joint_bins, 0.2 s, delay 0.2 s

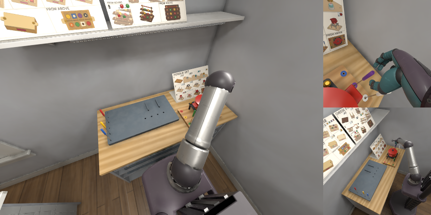R joints 51 52 -10 67 -5 19 21, 453 -604 219, 7 -8 -99, 33 -94 10, 34, tips 15 24 124, 23 74 125, 6 73 125, -10 40 65, -22 39 59. Torso joints 809. Base. Camera 14 120 832, 60 -26 -76, -39 -92 0

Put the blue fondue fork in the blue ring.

128 107 140 159 126 118 115 91 128 128 128 128 128 128 128 128 128 128 128 128 128 128 128 128 128 128 128
